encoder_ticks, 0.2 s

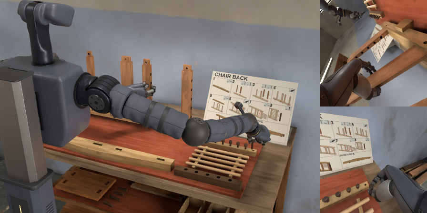R joints 10 74 -19 66 85 -30 32, 537 -656 111, 35 32 -88, 71 -71 3, 3, tips 16 33 124, 16 58 126, 7 45 63, -10 42 56, -22 41 51. L joints 82 11 -115 93 -30 -54 33, 626 -108 231, 100 1 -1, -1 100 0, 44, tips 15 -18 125, 23 -76 126, 6 -76 126, -10 -43 56, -22 -41 51. Torso joints 686. Base. Camera -984 -918 1000, 82 38 -43, 41 -91 -1
2163,2885,1836,2800,3010,1706,2409,3,16,33,124,16,58,126,7,45,63,-10,42,56,-22,41,51,2976,2172,734,3105,1702,1428,2418,44,15,-18,125,23,-76,126,6,-76,126,-10,-43,56,-22,-41,51,686,0,0,2048

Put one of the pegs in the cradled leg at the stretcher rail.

1962,3086,1773,2945,3135,1909,2511,0,16,45,120,18,45,122,7,45,63,-10,42,57,-21,41,51,2983,2175,721,3149,1711,1390,2410,56,15,-10,125,23,-81,126,6,-81,126,-10,-42,60,-22,-40,55,685,0,0,2048
